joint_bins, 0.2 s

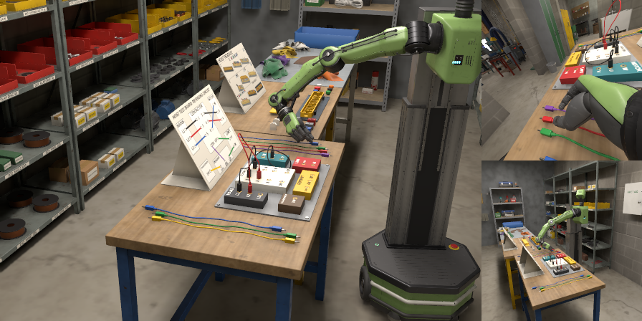R joints -53 63 37 85 104, 100 -554 856, 14 76 -63, 98 -20 -2, 8, tips 16 31 125, 16 63 126, 6 43 74, -10 40 66. Torso joints 730. Base. Camera 2250 -759 1676, -92 -3 -40, -4 100 1

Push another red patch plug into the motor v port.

129 127 130 127 129 22 128 128 128 128 128 128 128 128 128 128 128 128 128 128 128 128
